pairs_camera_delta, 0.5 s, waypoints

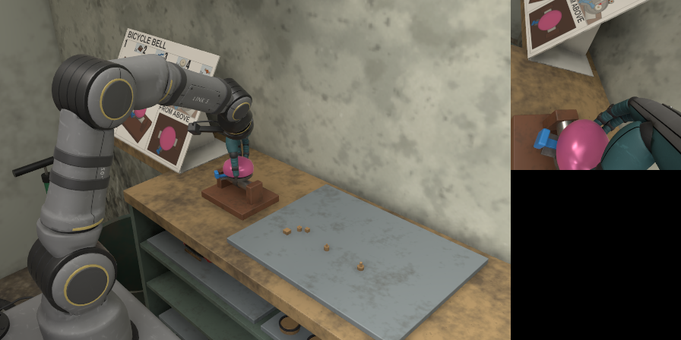R -37 -11 1166, 3 89 46, 15 -46 87, 59, tips 11 4 104, 18 75 105, 3 75 105. Base. Camera 634, -3 -88 -48

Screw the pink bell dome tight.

position x=-2 y=+1 z=+1 rotation rx=+1.7 ry=+26.5 rz=+14.2 grip=+4 thumb thumb_x=-1 thumb_y=-2 thumb_z=+0 index index_x=+0 index_y=+2 index_z=+0 middle middle_x=+0 middle_y=+1 middle_z=+0
